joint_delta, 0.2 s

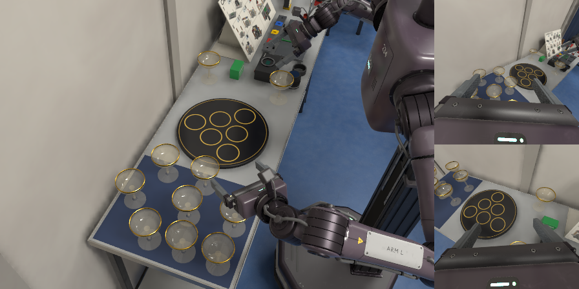R joints -44 23 48 141 -63 -20 -125, 368 -330 259, 73 19 -65, 27 -96 1, 110. L joints -21 54 40 116 -66 26 -133, 455 300 383, 55 -76 -34, -82 -57 -3, 110. Torso joints 847. Camera 443 878 1178, 7 -64 -76, -99 -11 1

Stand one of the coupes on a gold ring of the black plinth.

R485465469506530410518500
